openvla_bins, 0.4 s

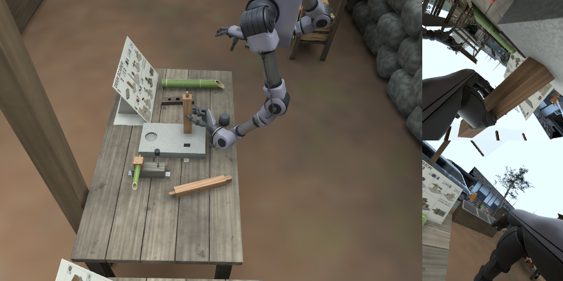R 78 -563 1916, -54 31 78, -70 -68 -22, 96, tips 15 -12 123, 26 105 124, 5 106 125, -11 40 66, -27 38 60. L -110 -126 1620, -95 -25 -17, -11 80 -59, 24, tips 2 -25 123, 22 -65 126, 5 -65 126, -12 -44 55, -28 -40 51. Base. Camera 1327, 5 -64 -76

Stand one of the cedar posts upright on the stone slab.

128 128 128 128 128 128 255 128 128 128 128 128 128 128 128 128 128 128 128 128 128 128 128 129 129 128 130 126 25 128 128 128 128 128 128 128 128 128 128 128 128 128 128 128 128 128 128
